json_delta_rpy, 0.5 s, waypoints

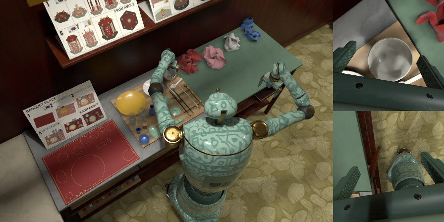R 418 -408 229, 1 0 -100, -78 -62 -1, 110. L 758 184 95, 32 -10 -94, -32 -95 0, 110. Base. Camera -567 388 1627, 53 -8 -84, -10 -99 3

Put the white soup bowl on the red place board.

{"right": {"position": {"x": -0.1, "y": 0.0, "z": 0.0}}, "left": {"position": {"x": -8.5, "y": -5.2, "z": -29.9}}, "base": {"forward": 0.1, "left": -0.2, "turn_left": 0.0}}
